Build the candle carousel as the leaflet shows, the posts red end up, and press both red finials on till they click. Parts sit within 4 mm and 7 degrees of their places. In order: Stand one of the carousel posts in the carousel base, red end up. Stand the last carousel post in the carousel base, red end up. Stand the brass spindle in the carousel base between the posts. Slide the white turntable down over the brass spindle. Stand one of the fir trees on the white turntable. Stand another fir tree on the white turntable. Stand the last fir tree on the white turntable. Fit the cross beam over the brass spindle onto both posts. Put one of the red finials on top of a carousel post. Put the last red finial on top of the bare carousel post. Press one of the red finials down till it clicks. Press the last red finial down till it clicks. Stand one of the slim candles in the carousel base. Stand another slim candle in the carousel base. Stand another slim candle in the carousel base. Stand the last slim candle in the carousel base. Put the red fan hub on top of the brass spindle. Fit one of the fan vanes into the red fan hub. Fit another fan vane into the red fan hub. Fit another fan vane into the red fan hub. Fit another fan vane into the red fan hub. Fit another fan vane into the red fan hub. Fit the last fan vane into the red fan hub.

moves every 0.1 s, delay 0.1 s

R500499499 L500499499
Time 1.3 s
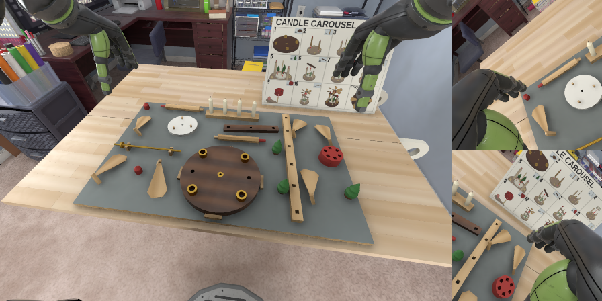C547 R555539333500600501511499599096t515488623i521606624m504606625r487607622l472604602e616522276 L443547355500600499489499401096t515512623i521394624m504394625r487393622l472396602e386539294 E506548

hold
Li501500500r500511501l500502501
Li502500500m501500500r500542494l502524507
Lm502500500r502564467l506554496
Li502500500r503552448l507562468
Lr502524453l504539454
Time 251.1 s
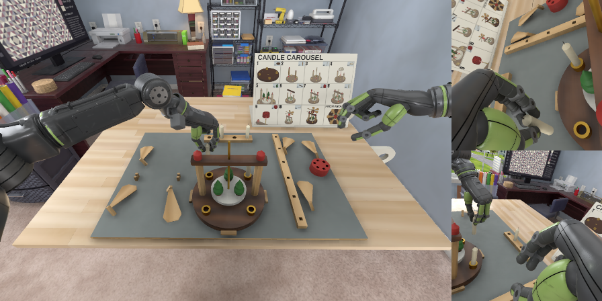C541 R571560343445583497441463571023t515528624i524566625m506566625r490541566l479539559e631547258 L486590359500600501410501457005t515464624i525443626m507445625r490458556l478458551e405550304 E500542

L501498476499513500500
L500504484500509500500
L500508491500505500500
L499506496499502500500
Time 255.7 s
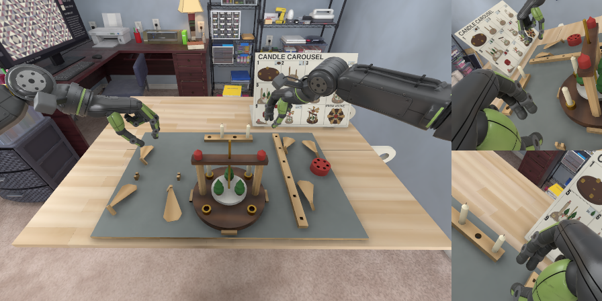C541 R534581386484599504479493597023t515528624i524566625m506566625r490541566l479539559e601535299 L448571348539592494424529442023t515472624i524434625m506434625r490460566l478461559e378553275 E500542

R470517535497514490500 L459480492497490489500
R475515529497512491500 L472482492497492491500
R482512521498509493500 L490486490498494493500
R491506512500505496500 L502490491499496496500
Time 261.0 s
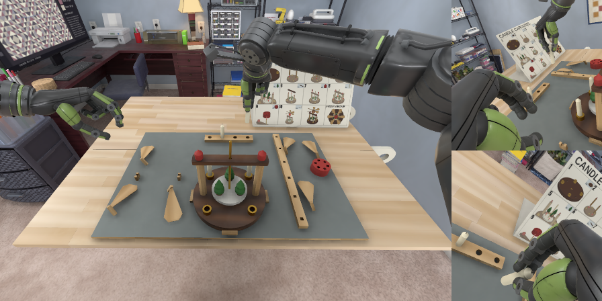C541 R515564381500600501516499599005t515535624i524554625m506556625r490542556l478542551e572520307 L435561343556583497441538429023t515472624i524434625m506434625r490460566l478461559e371552260 E500542

R493456467500507500500
R492457466500507500500
R491460465499507500500
R488467460499507501500e491476485
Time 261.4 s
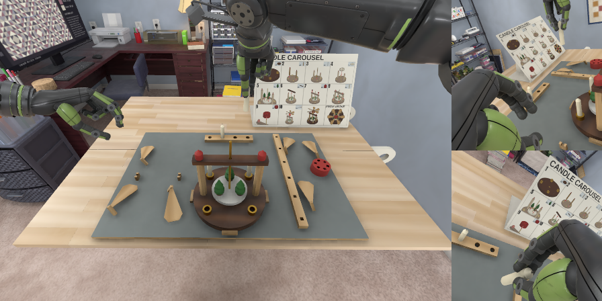C541 R512546367500600502527498596005t515535624i524554625m506556625r490542556l478542551e571508301 L435561343556583497441538429023t515472624i524434625m506434625r490460566l478461559e371552260 E500542

R485475455499507500500
R483485452499507500500
R481493450499507500500
R480498450499506500500e486485489
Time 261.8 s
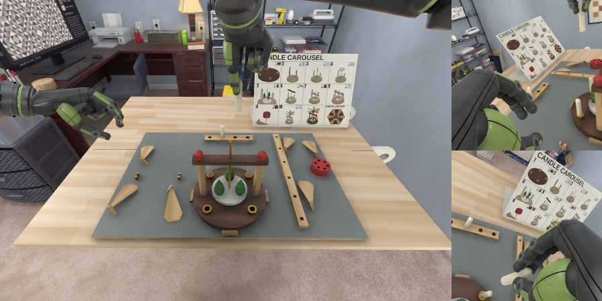C541 R505537347500600501537499593005t515535624i524554625m506556625r490542556l478542551e568498295 L435561343556583497441538429023t515472624i524434625m506434625r490460566l478461559e371552260 E500542

R479499450499506500500e483484488
R479499450499507500500e480486488
R480501450499507500500e478488488
R480509453499507500500e476486485
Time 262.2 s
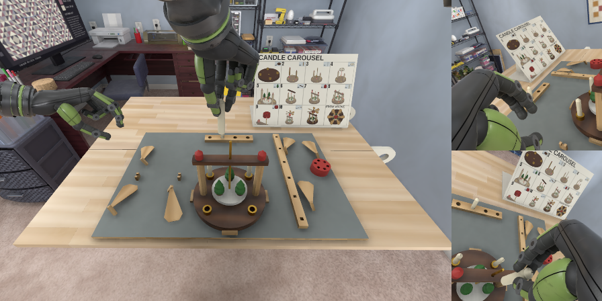C541 R496537326500600501547499588005t515535624i524554625m506556625r490542556l478542551e562491289 L435561343556583497441537429023t515472624i524434625m506434625r490460566l478461559e371552260 E500542

R482520461499508500500e473487485
R487535479499509500500e475498497
R493547496499508501500t500510497r500501500e480515516
R497551506499507501500e486532533
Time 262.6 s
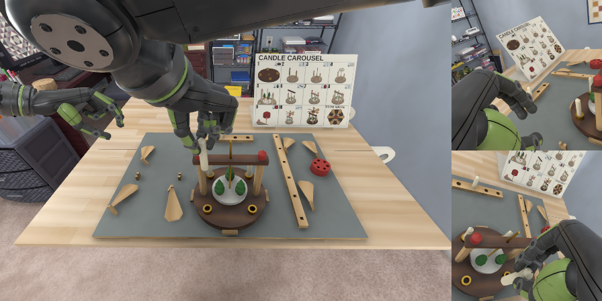C541 R490549313501600501558499582005t515535624i524554625m506556625r490542556l478542551e552487285 L435561344556583497441538429023t515472624i524434625m506434625r490460566l478461559e371552261 E500542

R499551510499507500500e488543540
R499551510500507500500e489550540
R499551509500506500500e489548533
R498547507500506500500e490545525
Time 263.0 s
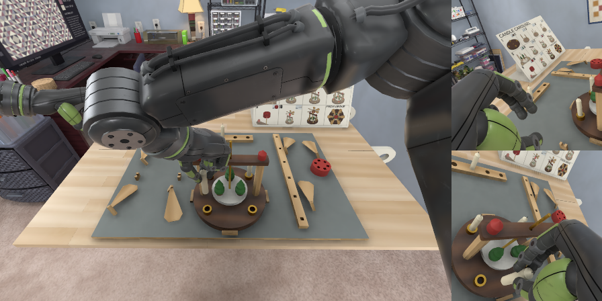C541 R488572317500600500566500575005t515535624i524554625m506556625r490543556l478542551e546505300 L435561343556583497441537429023t515472624i524434625m506434625r490460566l478461559e371552260 E500542

R499540506501505500500e492544520
R500531504501503500500e495537515 L501499498
R501521502500502500500e497523508
R501510500
